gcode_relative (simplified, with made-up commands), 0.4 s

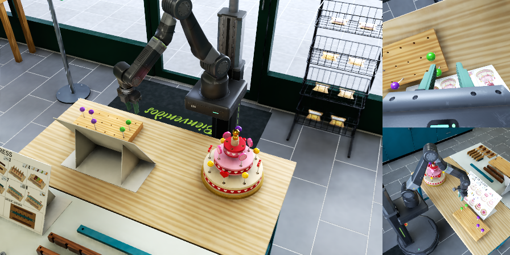R 447 -264 198, -10 3 -100, 19 98 1, 40. Base. Camera 1646 633 1346, -68 -33 -65, -43 90 -1

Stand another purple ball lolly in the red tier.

G91 G1 X24.2 Y-89.5 Z-20.5 A0.2 B1.1 C-1.7 S39.7
